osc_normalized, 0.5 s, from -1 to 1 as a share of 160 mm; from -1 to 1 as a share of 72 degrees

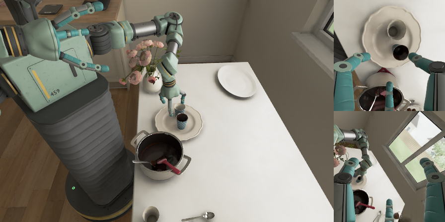R 326 57 672, 22 95 -22, 96 -17 21, 142, tips 0 -82 147, 71 41 147, -71 41 147. L 326 376 180, 6 10 -99, 43 90 12, 95, tips 0 56 146, 48 -28 146, -48 -28 147. Camera 784 -181 919, -45 51 -73, 75 67 0

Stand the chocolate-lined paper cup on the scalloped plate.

done
